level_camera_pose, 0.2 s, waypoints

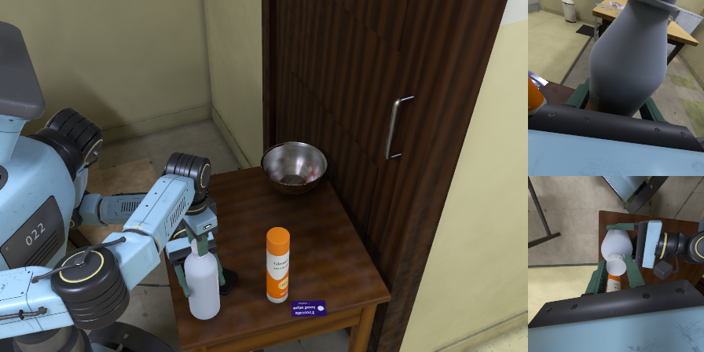R -148 889 763, 0 100 1, -57 -1 82, 32. L -145 1025 755, 37 35 -86, -92 -1 -40, 72. Camera 1818, 0 67 74, 100 1 0
R463722441500600501443499582032 L464756439537535414408499460072

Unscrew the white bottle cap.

R463718441500600501446500584000 L464756439537535414408500461066
